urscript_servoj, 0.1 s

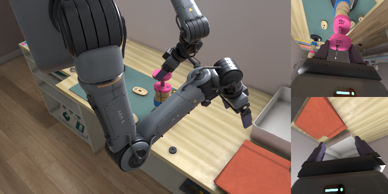R joints -2 6 -15 113 29 -90 -12, 469 -215 287, 34 0 -94, 0 100 0, 94. L joints 93 -4 -136 88 -71 28 -53, 342 128 283, -38 43 -82, -74 -67 0, 62. Torso joints 748. Base. Camera -22 -716 948, 24 72 -65, 93 -37 -7
servoj([-0.0289, 0.1114, -0.2594, 1.9681, 0.5015, -1.5767, -0.2178]) # right
rq_move(0) # right
servoj([1.6193, -0.0771, -2.3805, 1.5294, -1.2465, 0.4862, -0.9315]) # left
rq_move(88) # left
set_torso([0.748])
set_base([0.000, 0.000, 0.0000])

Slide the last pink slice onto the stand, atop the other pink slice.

servoj([1.5580, -0.0934, -2.4108, 1.4659, -1.2177, 0.4599, -0.9473]) # left
rq_move(114) # left
set_base([0.000, 0.000, 0.0003])
